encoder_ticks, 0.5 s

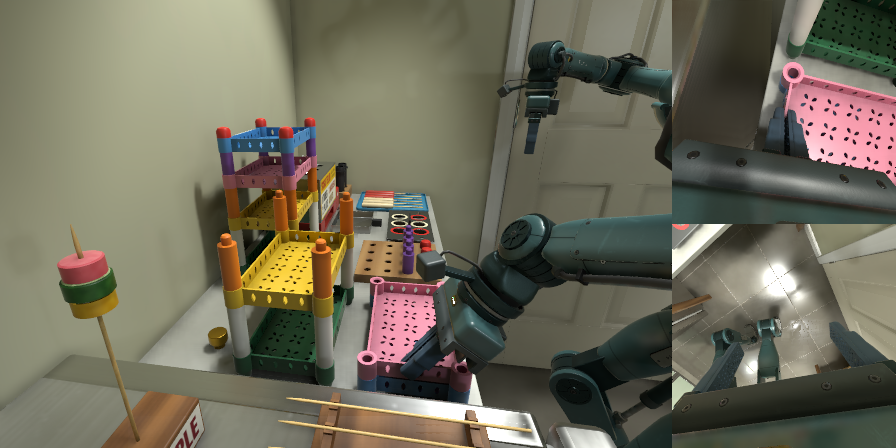R joints 111 72 -95 126 -76 98 -126, 347 -288 233, 0 0 -100, 0 -100 0, 110. L joints 86 82 -115 122 -144 55 81, 436 398 47, 54 18 -82, 32 -95 0, 3. Torso joints 340. Base. Camera 348 751 379, 45 -82 -36, -88 -48 -2
3309,2866,964,3476,1181,3164,618,110,3029,2979,744,3432,404,2672,2975,3,340,0,0,2048

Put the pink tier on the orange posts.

3309,2866,964,3476,1181,3164,618,110,3061,3006,777,3461,464,2710,2921,0,340,0,0,2048
